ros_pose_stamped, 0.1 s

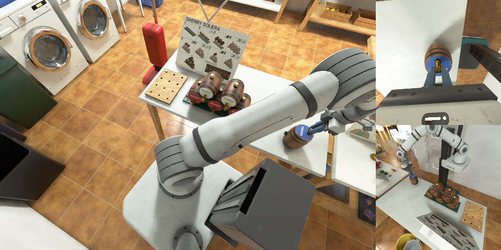R -305 -514 167, 20 4 -98, -17 99 0, 14. Base. Head -55 61. Camera -39 97 832, 28 -40 -87, -82 -57 0
pose: {position: {x: -0.3048, y: -0.5141, z: 0.1665}, orientation: {x: -0.084, y: 0.991, z: 0.009, w: 0.102}}
gripper: {position: 0.0143}
base: {forward: 0.0000, left: 0.0000, turn_left: 0.000}
head: {pan: -0.960, tilt: 1.064}

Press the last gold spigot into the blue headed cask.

pose: {position: {x: -0.3043, y: -0.5136, z: 0.1712}, orientation: {x: -0.084, y: 0.991, z: 0.011, w: 0.104}}
gripper: {position: 0.0003}
